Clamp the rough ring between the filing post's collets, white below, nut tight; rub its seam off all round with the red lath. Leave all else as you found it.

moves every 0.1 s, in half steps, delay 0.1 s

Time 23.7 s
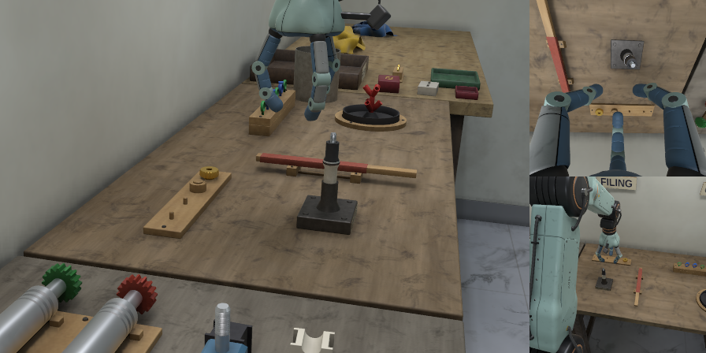C520 R506559474501600500439500420049t500467647i528517647m472516646e573454449

R423552554502448502500
R423556554502444502500
R426556552502444502500
R433552547500450502500
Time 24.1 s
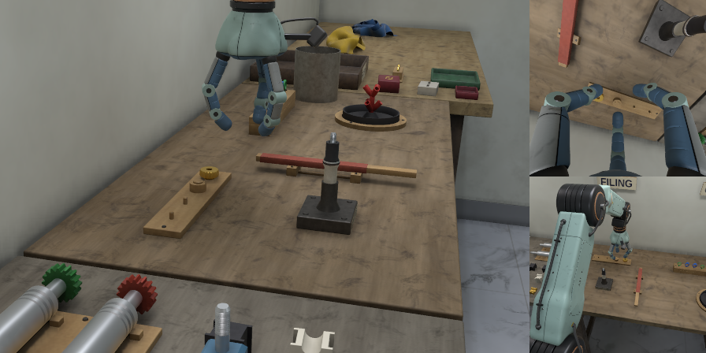C520 R489570486501600500474500403050t500467647i528517647m472517646e559472458

R446540536500460502500
R462528525502470502500
R481516514502484502500
R493506505
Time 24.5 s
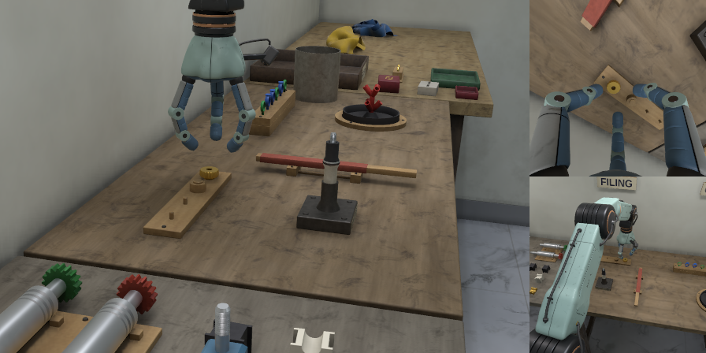C520 R479578493501600500501500400050t500467647i528517647m472517646e553485462

hold
hold
R500516500t500505500i495497500m504498500
R502532500
